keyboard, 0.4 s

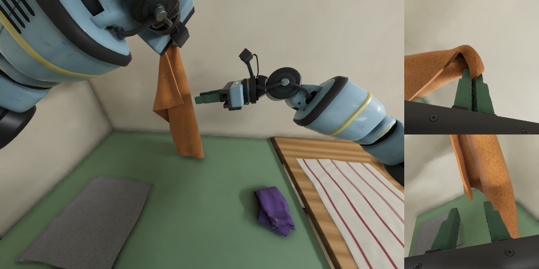R -1 163 387, -93 26 27, 30 12 95, 36. L -68 22 433, 2 35 94, 68 -70 24, 3. Base. Head 0 38. Camera 1323, 0 62 79, 100 0 0

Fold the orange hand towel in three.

R> a11 r7 w17 k1 q13 j1 L> x3
